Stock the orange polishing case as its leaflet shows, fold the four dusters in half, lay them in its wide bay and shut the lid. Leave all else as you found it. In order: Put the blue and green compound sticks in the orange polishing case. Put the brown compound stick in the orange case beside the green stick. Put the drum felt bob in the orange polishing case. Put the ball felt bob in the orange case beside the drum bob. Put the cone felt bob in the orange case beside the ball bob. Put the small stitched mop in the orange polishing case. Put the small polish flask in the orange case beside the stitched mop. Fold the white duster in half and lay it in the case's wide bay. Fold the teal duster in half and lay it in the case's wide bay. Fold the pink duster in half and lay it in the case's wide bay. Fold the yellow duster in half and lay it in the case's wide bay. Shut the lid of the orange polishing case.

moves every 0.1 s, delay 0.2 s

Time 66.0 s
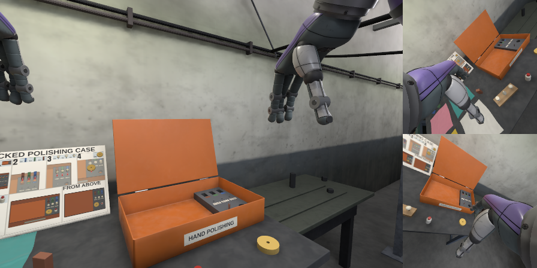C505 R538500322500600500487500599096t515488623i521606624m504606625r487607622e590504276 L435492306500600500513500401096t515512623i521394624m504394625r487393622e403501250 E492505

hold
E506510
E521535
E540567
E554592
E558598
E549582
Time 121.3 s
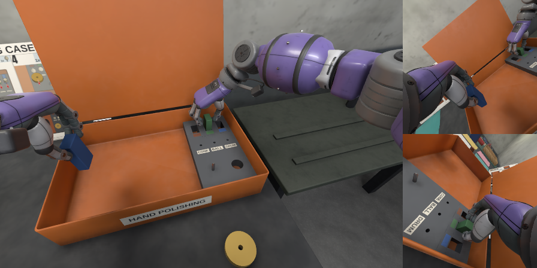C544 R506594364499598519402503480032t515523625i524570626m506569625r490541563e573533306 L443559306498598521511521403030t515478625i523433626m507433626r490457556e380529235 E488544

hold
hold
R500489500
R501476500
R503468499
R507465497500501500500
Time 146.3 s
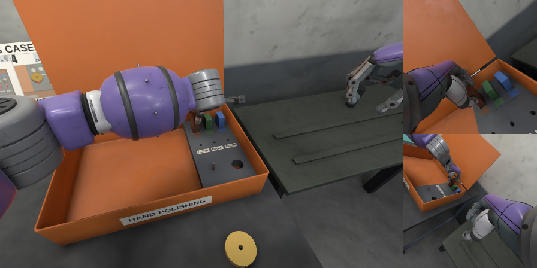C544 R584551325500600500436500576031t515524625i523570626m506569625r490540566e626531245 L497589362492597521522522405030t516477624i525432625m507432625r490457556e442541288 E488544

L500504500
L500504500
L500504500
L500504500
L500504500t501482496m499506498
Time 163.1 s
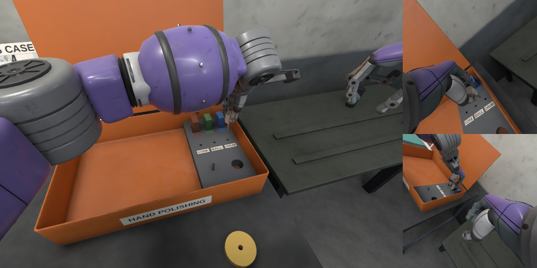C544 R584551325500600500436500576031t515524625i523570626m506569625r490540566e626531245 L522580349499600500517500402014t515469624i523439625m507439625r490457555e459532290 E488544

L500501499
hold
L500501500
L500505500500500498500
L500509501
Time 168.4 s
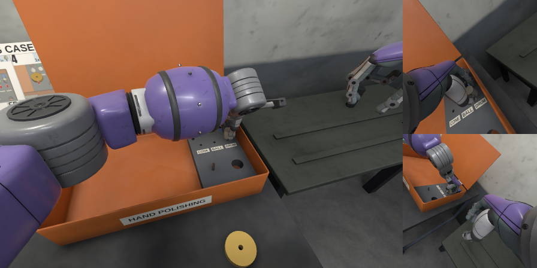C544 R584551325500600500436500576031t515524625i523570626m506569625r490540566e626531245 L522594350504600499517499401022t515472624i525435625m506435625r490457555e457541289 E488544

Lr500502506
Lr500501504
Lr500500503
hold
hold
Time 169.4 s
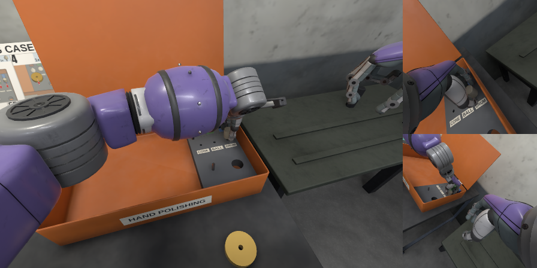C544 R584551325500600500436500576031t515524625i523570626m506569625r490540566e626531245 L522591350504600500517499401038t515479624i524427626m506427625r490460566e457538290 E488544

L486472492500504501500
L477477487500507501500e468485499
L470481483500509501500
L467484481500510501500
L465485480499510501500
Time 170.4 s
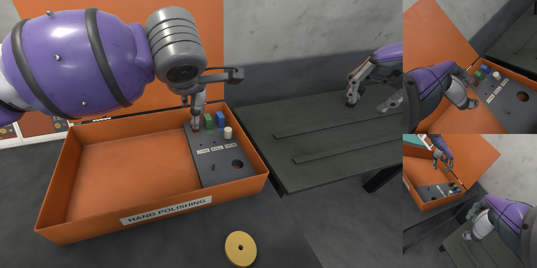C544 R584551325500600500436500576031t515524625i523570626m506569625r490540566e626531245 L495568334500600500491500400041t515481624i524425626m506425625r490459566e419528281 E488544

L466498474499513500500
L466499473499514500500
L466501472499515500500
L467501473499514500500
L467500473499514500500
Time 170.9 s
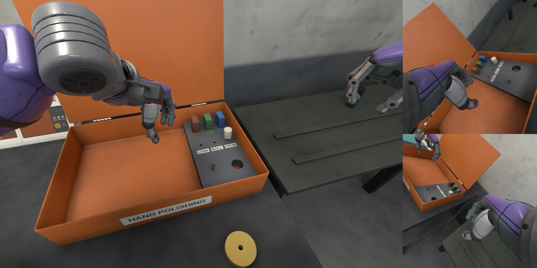C544 R584551325500600500436500576031t515524625i523570626m506569625r490540566e626531245 L476566320500600501466501406041t515481624i524425626m506425625r490459566e397530264 E488544

L468500473499514500500
L467500473499513500500
L467500473499513500500e479498454
L467501472499514500500e482497452
L467500472500514500500e486497451
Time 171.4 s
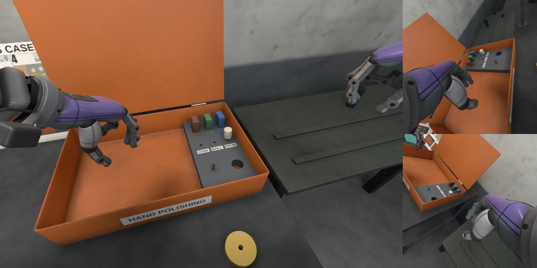C544 R584551325500600500436500576031t515524625i523570626m506569625r490540566e626531245 L458566305500600500443500418041t515481624i524425626m506425625r490459566e382530240 E488544

L468500473500514500500
L469502473499514500500
L471505471499513500500
L475507469499512500500
L480510466499511500500
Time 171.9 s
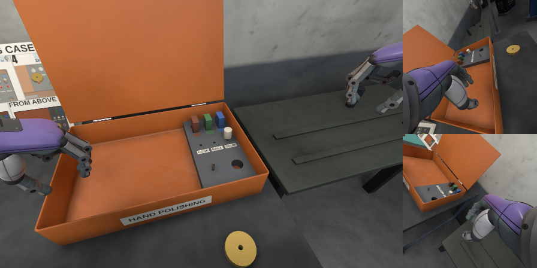C544 R584551325500600500436500576031t515524625i523570626m506569625r490540566e626531245 L441567289500600501423501436041t515481624i524425626m506425625r490459566e377530214 E488544

L484514464499510500500
L486516463499510500500
L487517463500511501500
L489517464500510501500
L490516465499510500500e511496469
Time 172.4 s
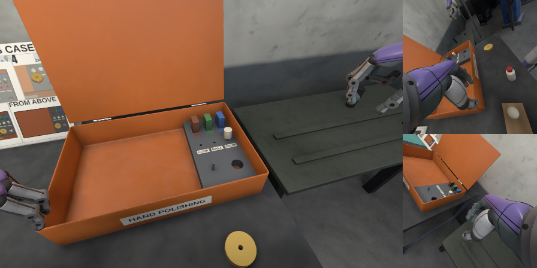C544 R584551325500600500436500576031t515524625i523570626m506569625r490540566e626531245 L431574270500600500412500453041t515481624i524425626m506425625r490459566e379527192 E488544

L491513471499508500500e510499474
L492510477500506500500
L496505487
L499502496499501500500
hold
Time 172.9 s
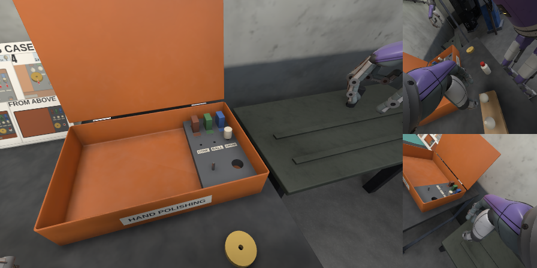C544 R584551325500600500436500576031t515524625i523570626m506569625r490540566e626531245 L426580254500600501406501466041t515481624i524425626m506425625r490459566e385524178 E488544

hold
L500505500t500498500i500501500
L500511500i500502500m500502500
L500515500t500499500
L500517500
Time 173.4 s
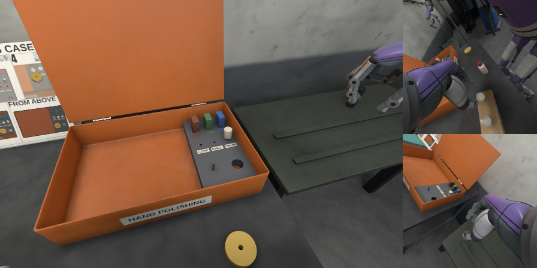C544 R584551325500600500436500576031t515524625i523570626m506569625r490540566e626531245 L426582254500600500406500467040t515481624i524425626m506425625r490459566e384524179 E488544

L499519500
L499518500
L500516500500499501500
L500513500
L500507500
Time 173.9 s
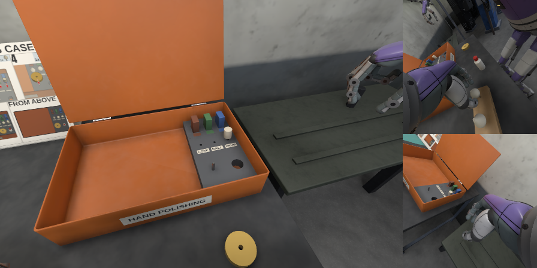C544 R584551325500600500436500576031t515524625i523570626m506569625r490540566e626531245 L426592254500600500406500466038t515480624i524427626m506427625r490459566e383524181 E488544

hold
hold
hold
Lt500495500i500505500m500505500
hold
Li500506500m500505500
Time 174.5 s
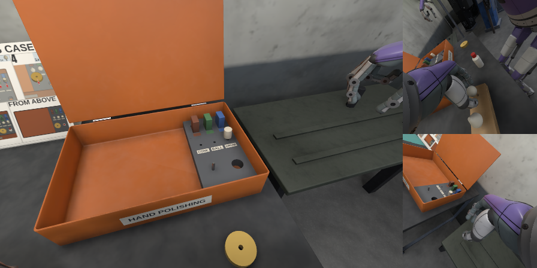C544 R584551325500600500436500576031t515524625i523570626m506569625r490540566e626531245 L426594254499600500406499466036t515479624i524428626m506428625r490459566e383524181 E488544

Lt500496500i500506500m500505500
Lt500496500i500506500m500505500
Lt500496500i500506500m500505500
Lt500501500i500501500m500505500
Lt500498500i500502500m500501500
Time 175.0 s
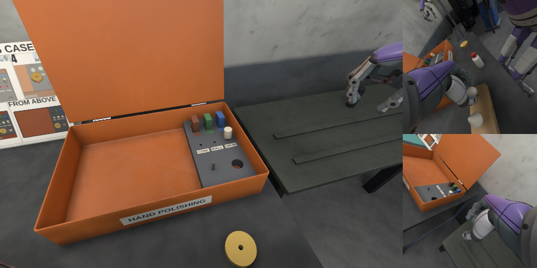C544 R584551325500600500436500576031t515524625i523570626m506569625r490540566e626531245 L426594254499600500406499466023t515474625i524436626m506436626r490459566e383524181 E488544

L500500500t501492498i499504498m500502498
Lt501486497i499507498m500503498r500500497
Li499506498m500504498
Lr500500497
Li499507498r500500497
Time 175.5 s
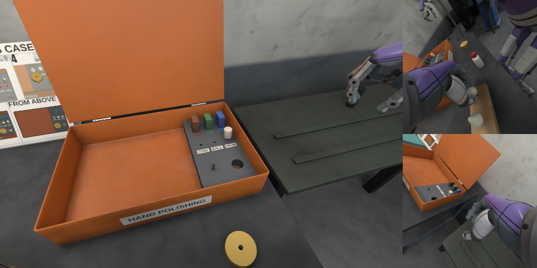C544 R584551325500600500436500576031t515524625i523570626m506569625r490540566e626531245 L426594254499600500406499466020t515472624i524437626m506438625r490459563e383524181 E488544

hold
Lm500505498r500500497
Lt501489497r500499497
Lt501488497m500504499
L500499500r500499498
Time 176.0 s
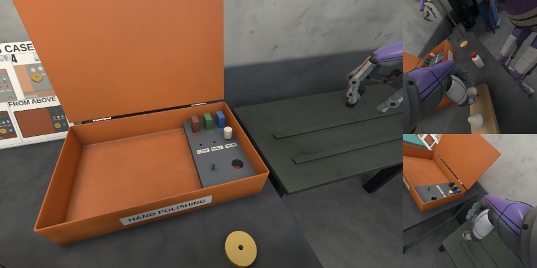C544 R584551325500600500436500576031t515524625i523570626m506569625r490540566e626531245 L426594254499600500406499466018t515472624i524438625m506438624r490459559e383524181 E488544

L500496500r500499498
L500494500t501487496i499507498m500506498
L500492500i499508498r500499499
L500490500
L500489500t502486496
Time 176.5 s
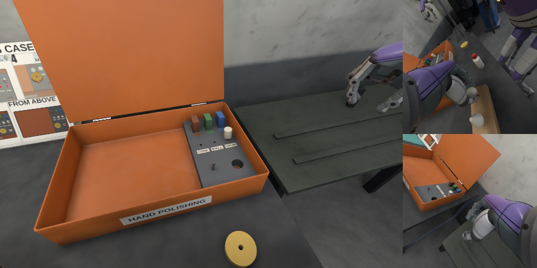C544 R584551325500600500436500576031t515524625i523570626m506569625r490540566e626531245 L426592254499600500406499466017t515471624i524439625m506439625r490457556e383524181 E488544

L500489501
L500488500t502485496
L500490500
L500495500
hold
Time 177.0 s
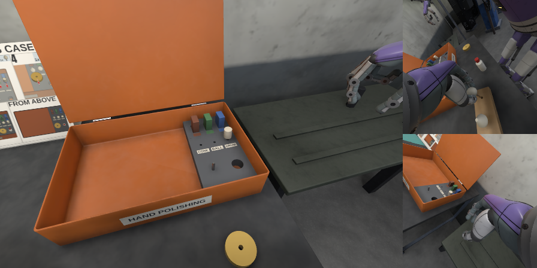C544 R584551325500600500436500576031t515524625i523570626m506569625r490540566e626531245 L426586254499600500406499466017t515471624i524439625m506439625r490457556e384524179 E488544

hold
L500488500e501504498
L500477501
L501470503
L503469508
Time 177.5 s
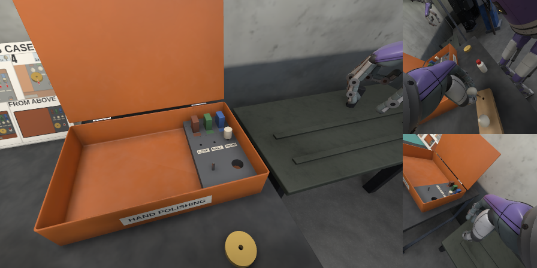C544 R584551325500600500436500576031t515524625i523570626m506569625r490540566e626531245 L426581254499600500406499466017t515471624i524439625m506439625r490457556e384525178 E488544

L506475519500496499500
L509482529500492499500
L511487536500490500500
L512489540500489500500
L514491542500489499500
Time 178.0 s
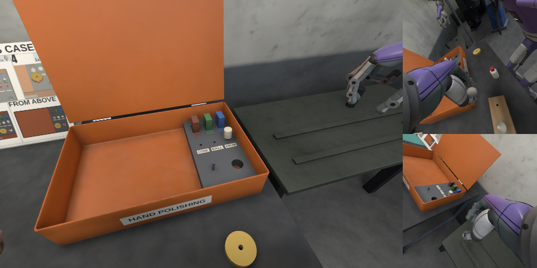C544 R584551325500600500436500576031t515524625i523570626m506569625r490540566e626531245 L429568266500600500410500457016t515471624i524439625m506439625r490457556e380526190 E488544

L515492540501489500500
L518494538501489500500
L522495537501488500500
L526497534501487500500e501502542
L530499530501486500500
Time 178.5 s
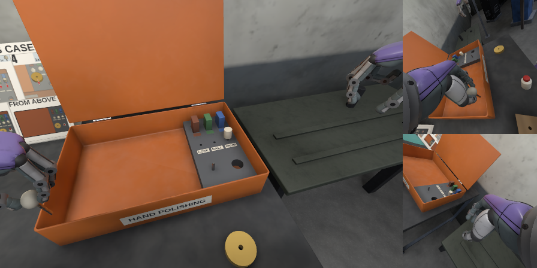C544 R584551325500600500436500576031t515524625i523570626m506569625r490540566e626531245 L440564289500600499423500437016t515471624i524439625m506439625r490457556e377530215 E488544

L533501529501486500500
L534502528501486500500
L535502528500485500500
L535502528500486500500
L534502528501486501500e522498546
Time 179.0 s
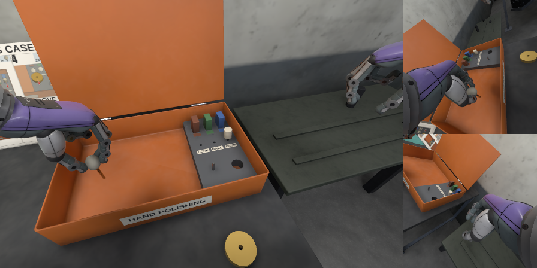C544 R584551325500600500436500576031t515524625i523570626m506569625r490540566e626531245 L457565303501600499440500420016t515471624i524439625m506439625r490457556e383531241 E488544

L534502528501486501500e528495546
L534502527501486500500e531496543
L533502527501486500500e532497539
L534502528501486500500
L534501528501486501500
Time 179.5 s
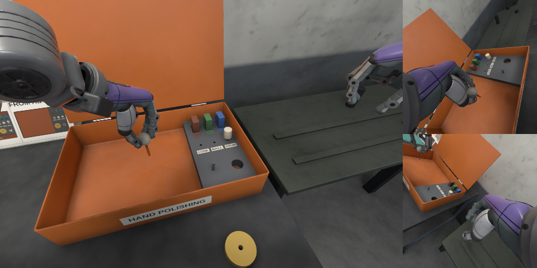C544 R584551325500600500436500576031t515524625i523570626m506569625r490540566e626531245 L476565319501600500464500407016t515471624i524439625m506439625r490457556e398529266 E488544

L534503528500486501500
L533504528500486500500
L533505527501487500500
L532508526501488501500e542498520
L531514525501489501500e543500517
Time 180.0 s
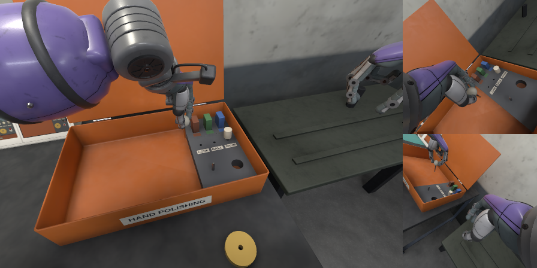C544 R584551325500600500436500576031t515524625i523570626m506569625r490540566e626531245 L495567334501600500489500401016t515471624i524439625m506439625r490457556e422529283 E488544

L529518523501490500500e540506513
L524522519501492500500e534510509
L519525516501493500500e529512506
L513526511e519513503
L506523505e509512501
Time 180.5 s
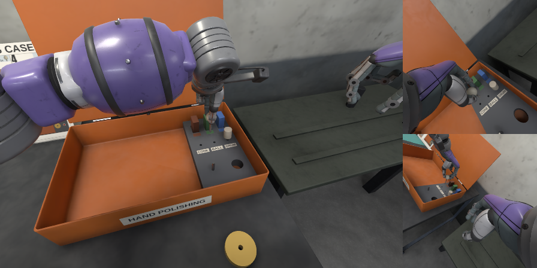C544 R584551325500600500436500576031t515524625i523570626m506569625r490540566e626531245 L510577345500600500507500400016t515471624i524439625m506439625r490457556e442532289 E488544

L501514502
L499505501500500500500
L499501500
hold
hold
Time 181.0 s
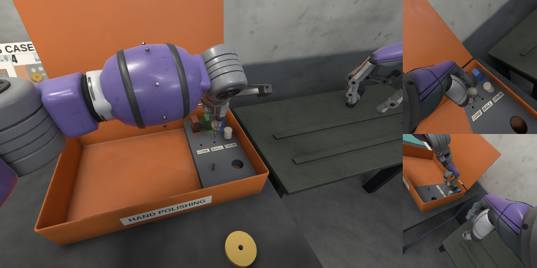C544 R584551325500600500436500576031t515524625i523570626m506569625r490540566e626531245 L512583347500600500508500400016t515471624i524439625m506439625r490457556e445535289 E488544

L500502500t503485496
L500505500
L501506499
L501506499
L500506499
L500505500
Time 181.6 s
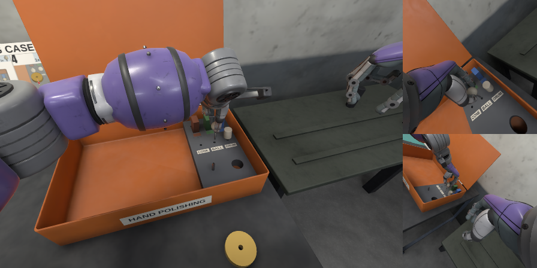C544 R584551325500600500436500576031t515524625i523570626m506569625r490540566e626531245 L512585347500600500508500400016t516470624i524439626m506439625r490457556e445537289 E488544

hold
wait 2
L500500500
L499501500
L499503500
L500504500
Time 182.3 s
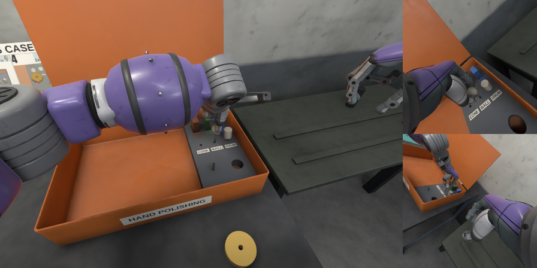C544 R584551325500600500436500576031t515524625i523570626m506569625r490540566e626531245 L512587347500600500508500400016t516470624i524439626m506439625r490457556e445538289 E488544

L500503500
L500503500
L500503500
L500503500
L500504500
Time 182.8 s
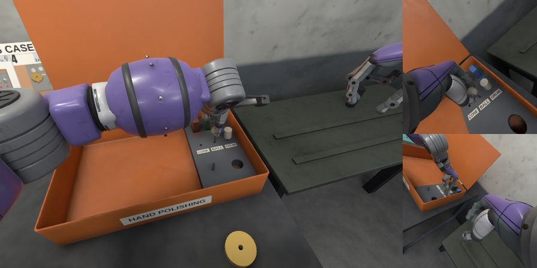C544 R584551325500600500436500576031t515524625i523570626m506569625r490540566e626531245 L512589347500600500508500400016t516470624i524439626m506439625r490457556e445539289 E488544

L500504500t501486496
L500503500
L500503500
L500504500
L500504500
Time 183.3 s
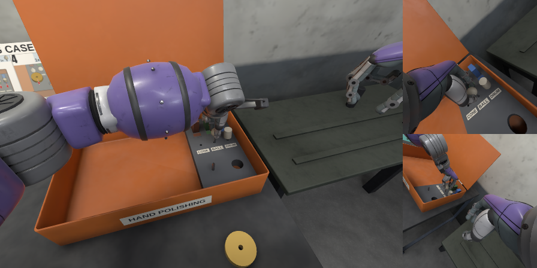C544 R584551325500600500436500576031t515524625i523570626m506569625r490540566e626531245 L512590347500600500508500400016t516470624i524439626m506439625r490457556e445540289 E488544

L500503500
L500503500
L500503500
L500504500
L500504500
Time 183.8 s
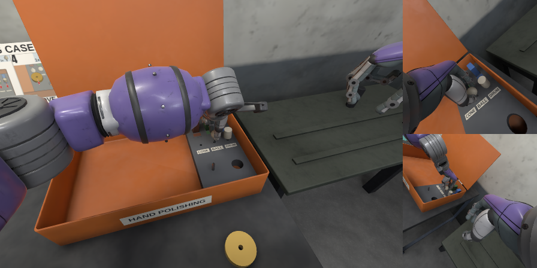C544 R584551325500600500436500576031t515524625i523570626m506569625r490540566e626531245 L512592347500600500508500400016t516470624i524439626m506439625r490457556e445541289 E488544

L500503500
L500503500
L500504499
L500504499
L500503500
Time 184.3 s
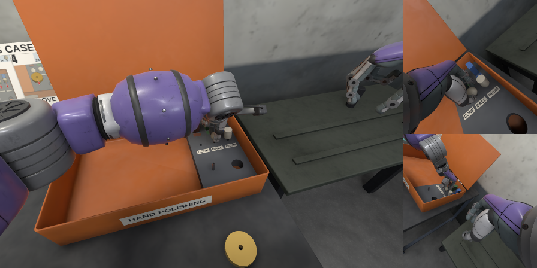C544 R584551325500600500436500576031t515524625i523570626m506569625r490540566e626531245 L512594347500600500508500400016t516470624i524439626m506439625r490457556e445542288 E488544

L500503500
L500504500
L500500500
hold
hold
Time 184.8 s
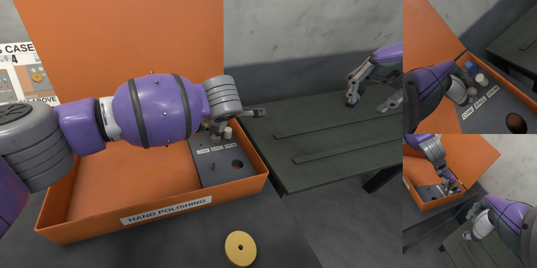C544 R584551325500600500436500576031t515524625i523570626m506569625r490540566e626531245 L512595347500600500508500400016t516470624i524439626m506439625r490457556e445543288 E488544

hold
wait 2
Lt501487496i499507498m499504499
Lt500494499i499503499m500502500
Lt500501500i500499500m501500500
Li500499500m500499500
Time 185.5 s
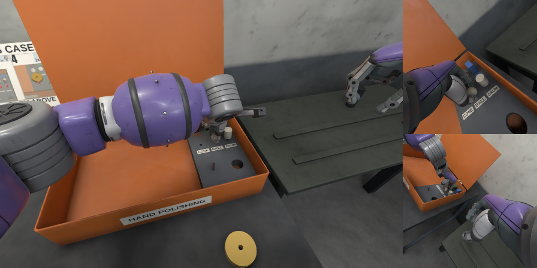C544 R584551325500600500436500576031t515524625i523570626m506569625r490540566e626531245 L512595347500600500508500400016t515470624i524439626m506439625r490457556e445543288 E488544

Lt500501500i500498500m500498500
Lt500501500i500498500m500498500
Lt500503500i500496500m500496500
Lt500508500i500492500m500492500r500502504
Lt500506500r500503506
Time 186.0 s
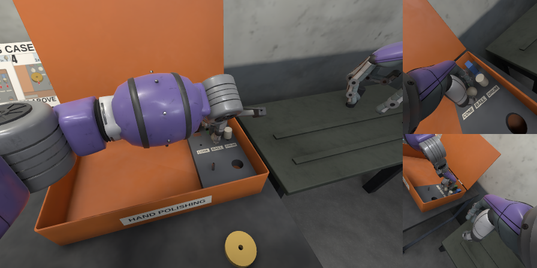C544 R584551325500600500436500576031t515524625i523570626m506569625r490540566e626531245 L512595347500600500508500400022t515473624i524436626m506436625r490457556e445543288 E488544

Lt500502500r500502507
Lr500501505
Lr500500504
hold
hold
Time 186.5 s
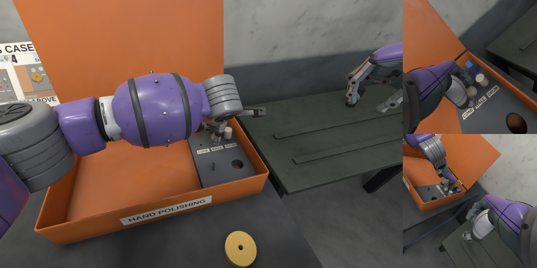C544 R584551325500600500436500576031t515524625i523570626m506569625r490540566e626531245 L512595347500600500508500400035t515478624i524428626m506429625r490460564e445543288 E488544

L500489500t500503500i500497500m500496500
L500477499
L497470498
L493468496
L486470491500503500500
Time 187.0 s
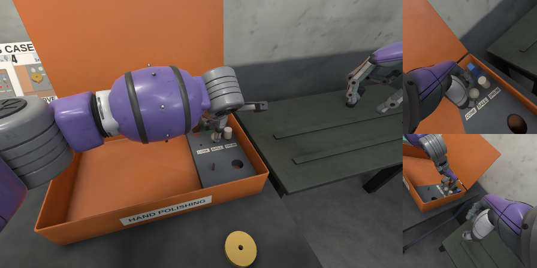C544 R584551325500600500436500576031t515524625i523570626m506569625r490540566e626531245 L512589346500600500508500400040t515481624i524426626m506425625r490460566e444539289 E488544

L479474486500506500500e471485495
L472479483499507500500e463486491
L468480480499508500500
L468483479499508500500
L466484478500508501500
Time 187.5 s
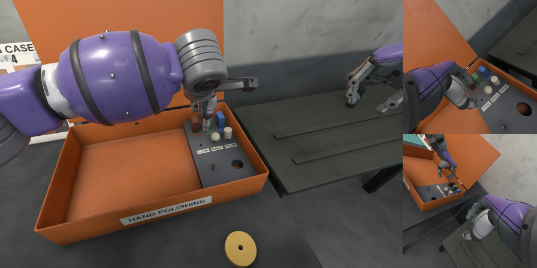C544 R584551325500600500436500576031t515524625i523570626m506569625r490540566e626531245 L501574340500600501499501400041t515481624i524425626m506425625r490460566e428532285 E488544

L466487477499508501500
L466490476499509500500
L466494475499510500500e461497472
L467497475499510500500e464498470
L466499473499510500500e463501465
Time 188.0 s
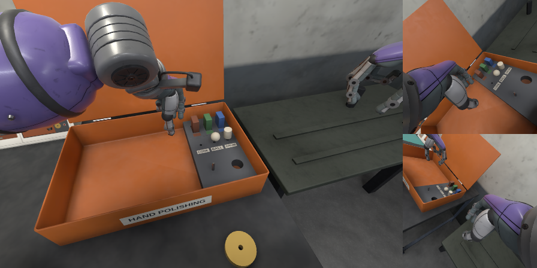C544 R584551325500600500436500576031t515524625i523570626m506569625r490540566e626531245 L482567327500600501483501401041t515481624i524425626m506425625r490460566e406530273 E488544

L466501473499510500500e465502462
L466500473499510500500
L467500473499510500500
L466500473499510500500
L466500473500510500500
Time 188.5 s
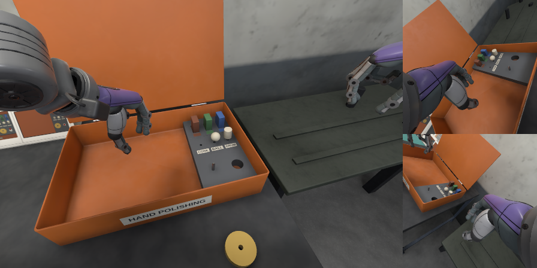C544 R584551325500600500436500576031t515524625i523570626m506569625r490540566e626531245 L464566313500600500465500406041t515481624i524425626m506425625r490460566e388531252 E488544

L467501473500510500500
L467501473499510500500
L467500473499510500500
L466500473499510500500
L467501473499510500500
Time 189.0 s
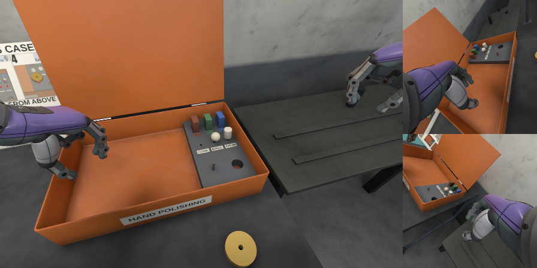C544 R584551325500600500436500576031t515524625i523570626m506569625r490540566e626531245 L445566298500600501447501415041t515481624i524425626m506425625r490460566e378531224 E488544

L469502473500509500500
L471506471500508500500
L474509469499507500500
L477512467499506500500
L479515466499505501500e511497458
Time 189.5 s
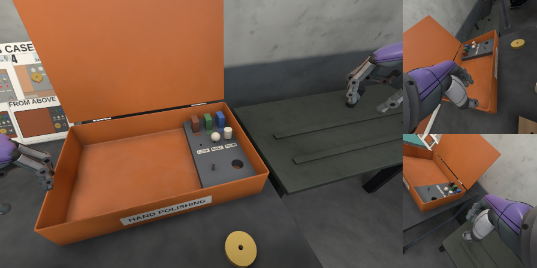C544 R584551325500600500436500576031t515524625i523570626m506569625r490540566e626531245 L428568282500600501434501425041t515481624i524425626m506425625r490460566e378527197 E488544

L480516465500505501500e515497460
L481516466500505500500e516496461
L482516466499505500500e517495466
L483515469499505500500
L485514473499504500500
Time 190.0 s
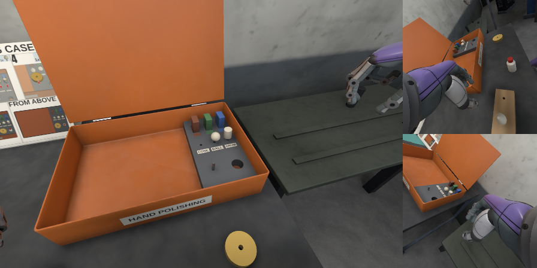C544 R584551325500600500436500576031t515524625i523570626m506569625r490540566e626531245 L417576263500600501427501432041t515481624i524425626m506425625r490460566e386525175 E488544

L488510479500503500500
L493506487
hold
hold
hold
